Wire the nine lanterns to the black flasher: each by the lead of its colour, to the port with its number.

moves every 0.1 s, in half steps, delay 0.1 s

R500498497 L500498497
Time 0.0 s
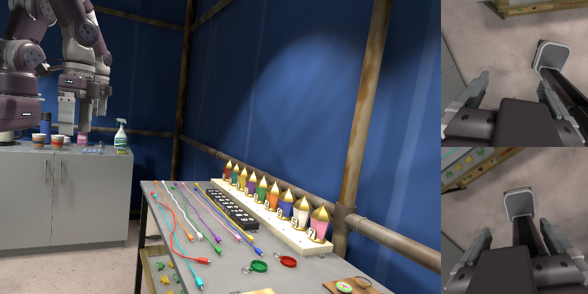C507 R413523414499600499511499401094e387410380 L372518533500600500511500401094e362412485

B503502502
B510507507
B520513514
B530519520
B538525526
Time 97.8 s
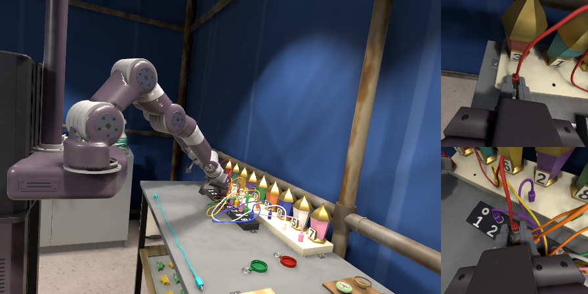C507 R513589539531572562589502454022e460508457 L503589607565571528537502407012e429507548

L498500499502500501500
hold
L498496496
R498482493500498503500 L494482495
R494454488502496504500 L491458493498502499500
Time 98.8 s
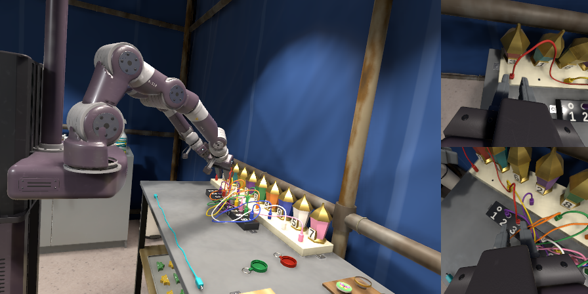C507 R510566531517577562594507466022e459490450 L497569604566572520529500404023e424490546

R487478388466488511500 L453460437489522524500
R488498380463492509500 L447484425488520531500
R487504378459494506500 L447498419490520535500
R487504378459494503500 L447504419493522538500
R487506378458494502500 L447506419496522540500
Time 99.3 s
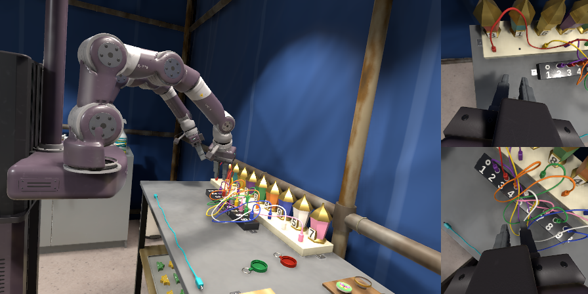C507 R506562497505594532596504473022e457473439 L482562584544590501509496400023e420470539

R487506378457496499500e492468484 L447506419498522542500e505484484
R487506378457496496500 L447506419502524542500
R487506378457494496500 L445506418506524543500
R487506378457492496500 L447506419509526543500
R487506378457492496500 L448508421510528541500
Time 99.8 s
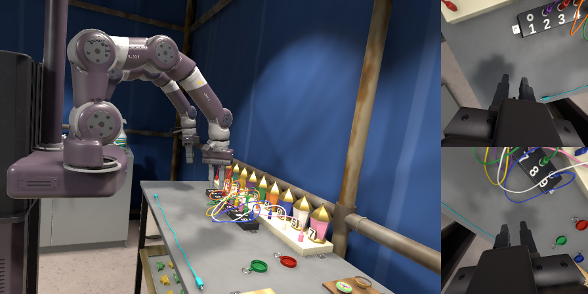C507 R502564464507600495598492479022e453466433 L468564562507600499488500401023e422463527

R486506379455490495500 L448512421512530543500
R486512382455486495500 L448520423516534541500
R488522386457484496500 L450532427519540541500
R489536389458482498500 L457542432520542539500
R489548394459476501500 L462550439520544536500e544528454
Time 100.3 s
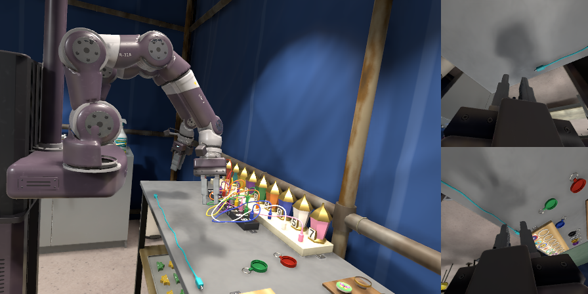C507 R499569432513590459599484498022e452467430 L455571542473594520453505412023e428465514

R490554400461472505500 L462554442522548533500
R489556402464472507500 L464552446522550530500
R488552406467472507500 L466548450520550529500e543544437
R489548414471472508500 L469542455519548525500e538544433
R491540431478476508500 L476534463516540518500
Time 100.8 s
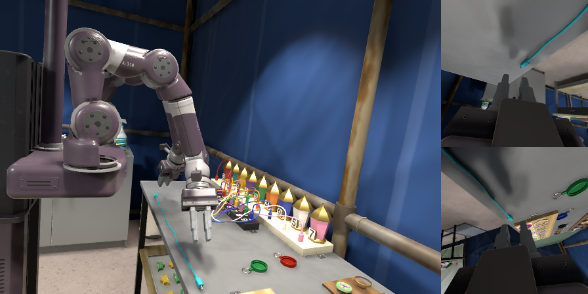C507 R497584407522575437596495527022e456479429 L445585528465577554417502444023e439476497

R491530447485482506500 L481524475511530512500
R494518469490490503500 L487514484505518507500
R496506489 L494506495
R497500498498498499500 L497502500500502500500
L499500502500500500500
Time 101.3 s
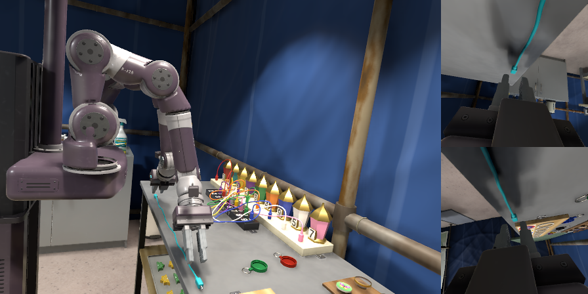C507 R496589399525571434593500535022e458484427 L443589524470571564409499458023e440481490

hold
hold
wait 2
L498500503
hold
hold
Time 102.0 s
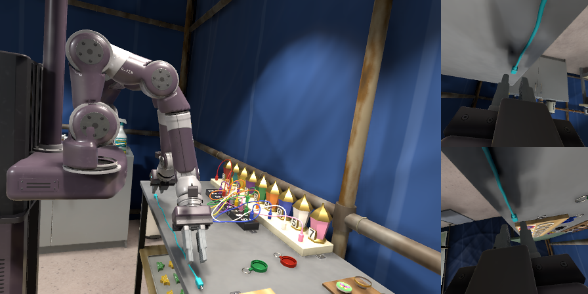C507 R496589399525570434593500536022e457484427 L443589524470571564409499458023e441482490

hold
R503508490500498500500 L494508508500502500500
R507516478500496500500 L489516517500504500500
R510520475500494500500 L489520520500506500500
R507520478e522514492 L491520518500506500500
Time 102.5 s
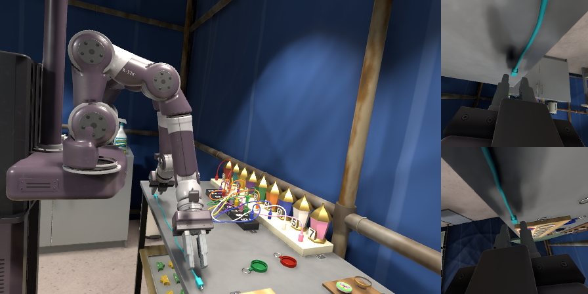C507 R498592395527571434592500538022e460486425 L441592528471571564408499460023e441484492

R505518484500496500500e519514495 L492520514
R502514491e515512497 L494516511501502498500
R500510497e513510500 L496512505
R498508499e513506503 L497508500
Re509502502 Le500504497
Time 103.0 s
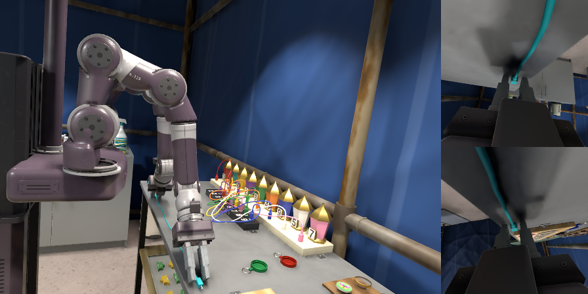C507 R499596393528571435592500540022e465489425 L440596530473571565408499462022e442488493

hold
R498502499500500500500
hold
R498502499500500500478 L498502499498500499478
hold
hold
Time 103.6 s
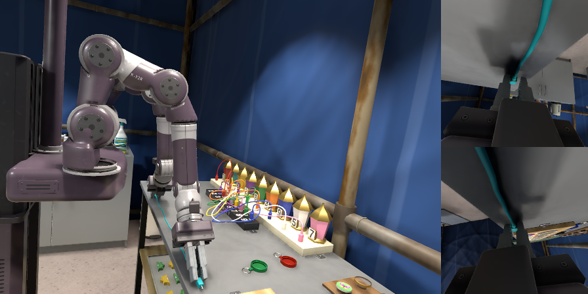C507 R498596393528570435592500540011e465489425 L440596529473571565408499462011e441488493

L500502503
hold
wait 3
R499478514502502497500 L505482507497492495500
R500452533503506492500 L510462510493482487500
R499424550506516487500 L510442513488470480500
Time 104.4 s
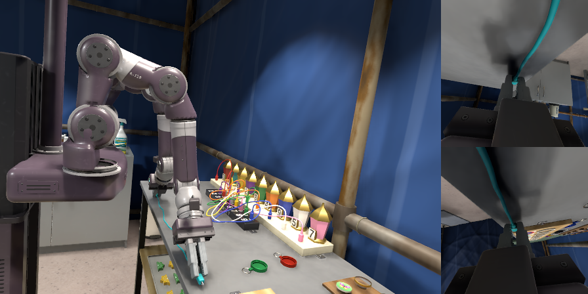C507 R499591396529571435592497538011e462484427 L442592530472574561410503456012e439482496

R500408561509524482500 L512430517484462475500
R499406568515528481500 L515426517482456471500
R500412577522530482500 L516426515482454471500
R502434591530528485500 L520428516482454471500
R501458605536524487500 L524430521484456469500
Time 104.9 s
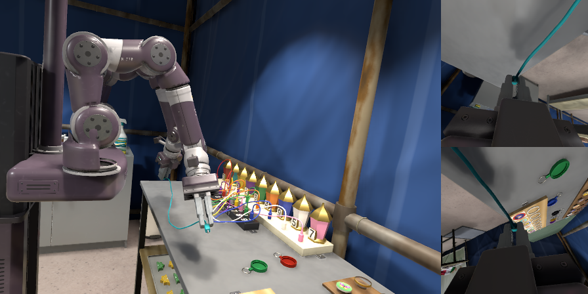C507 R499569416526576441596476512011e452467430 L447573535475590536438514422012e425462507

R503476615536518490500 L535442530484458469500
R504486621538514494500 L546454539482462468500
R504492623538514497500 L555470546483466466500
R504494623538512497500 L561482548485468465500
R504494623537510499500 L563488550486472466500
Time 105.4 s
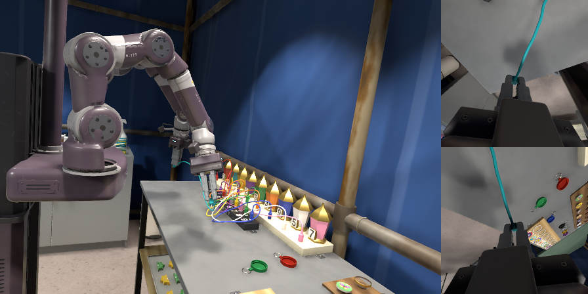C507 R501565449525590465595470488011e450463436 L460562546496599514475512404012e419455515

R503492622537510499500 L563488550488476467500
R503492622536510500500 L563490550489478466500
R502492624537510501500 L561490551489480466500
R502490624537508501500 L561490551490482467500
R503490625537508499500 L563490550493484467500
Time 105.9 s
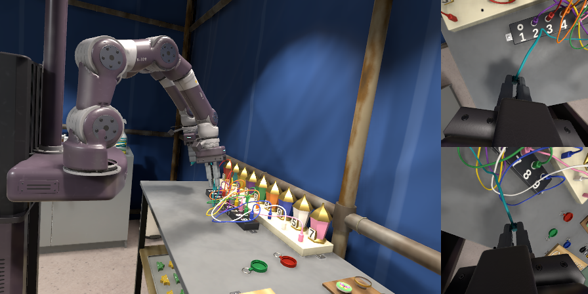C507 R502563483523597493593476470011e453465444 L478559561525597504499505400012e421459525

R503492622538508500500 L564490548495486468500
R503490622537506501500 L564490548498486468500
R503490622538504500500 L562490547499486469500
R503490622538504500500 L562490547500488467500
R503490622540504498500 L565490547502488468500
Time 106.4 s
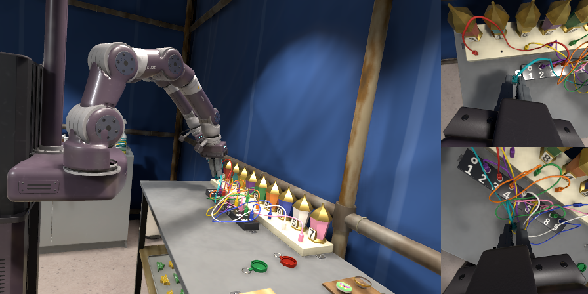C507 R503561517523594524590488458011e455471454 L496557575552585507513500401012e424467533

R503490622541502497500 L565494547505488471500
R503490622542502495500 L560510543506490474500
R502494619541502494500 L554530538507492478500
R503514612537500491500 L535558523504494485500
R501538598533500490500 L518578506503496492500
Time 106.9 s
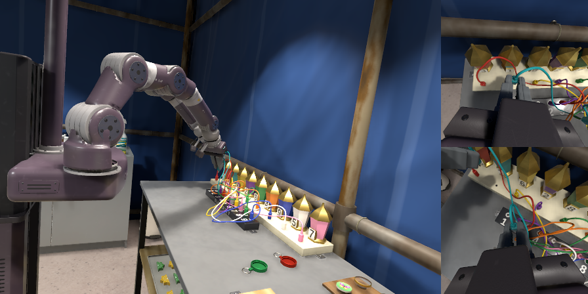C507 R505562550528580554589500454011e457483465 L511563588567572515523500403012e430483539

R498566560523500493500 L505582497
R498586522 L501578493501500498500
R498576503507500498500 L500562490
R498552499 L500542490
R497526498 L499520492
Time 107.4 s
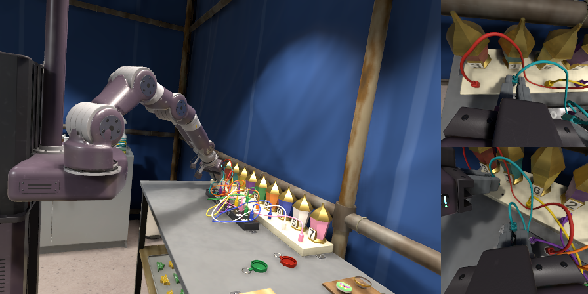C507 R505581558531572562589502454011e458502471 L512581588569571517524500403012e432498540

L498506493
hold
hold
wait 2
R500498497
L499496494
